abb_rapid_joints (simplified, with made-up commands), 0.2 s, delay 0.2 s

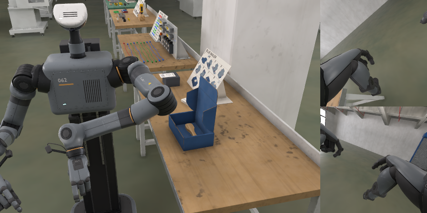R joints -13 27 3 128 58 -52 -5, 509 -223 145, 27 49 -83, 88 23 42, 52, tips 17 -1 124, 28 93 125, 6 44 75, -13 40 67. L joints 81 39 -98 123 39 -88 123, 480 -17 137, 2 0 -100, -97 -24 -2, 27, tips 17 -16 108, 27 -76 109, 6 -44 75, -13 -40 67. Torso joints 693. Base. Camera 1311 146 907, -87 14 -46, 17 99 -1
T_ROB_R: MoveAbsJ [-13.4,27.3,2.8,127.9,58.1,-51.6,-4.8], v10, fine, tool0;
T_ROB_R: g_MoveTo 52.4;
T_ROB_R: Set_thumb [16.9,-0.6,123.8];
T_ROB_R: Set_index [27.8,93.2,125.2];
T_ROB_R: Set_middle [5.6,43.6,74.7];
T_ROB_R: Set_ring [-13.1,40.3,66.8];
T_ROB_L: MoveAbsJ [80.5,39.3,-97.5,122.8,39.2,-88.2,123.4], v10, fine, tool0;
T_ROB_L: g_MoveTo 27.5;
T_ROB_L: Set_thumb [16.9,-16.0,107.7];
T_ROB_L: Set_index [26.7,-76.4,109.3];
T_ROB_L: Set_middle [5.6,-43.6,74.6];
T_ROB_L: Set_ring [-13.1,-40.0,66.9];
Set_torso [692.7];
Set_base [0.0,0.0,0.0];

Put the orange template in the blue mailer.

T_ROB_R: MoveAbsJ [-13.8,27.3,2.9,128.3,58.2,-51.6,-4.9], v50, fine, tool0;
T_ROB_R: g_MoveTo 52.8;
T_ROB_R: Set_thumb [17.0,-0.5,123.8];
T_ROB_R: Set_index [28.1,93.5,124.8];
T_ROB_R: Set_middle [5.6,43.6,74.1];
T_ROB_R: Set_ring [-13.2,40.3,66.9];
T_ROB_L: MoveAbsJ [80.5,39.4,-97.5,123.3,39.1,-88.5,123.6], v50, fine, tool0;
T_ROB_L: g_MoveTo 27.9;
T_ROB_L: Set_thumb [16.9,-15.8,107.7];
T_ROB_L: Set_index [26.8,-75.9,109.2];
T_ROB_L: Set_middle [5.6,-43.6,74.7];
T_ROB_L: Set_ring [-13.1,-40.0,67.0];
Set_base [-10.8,0.0,-0.1];
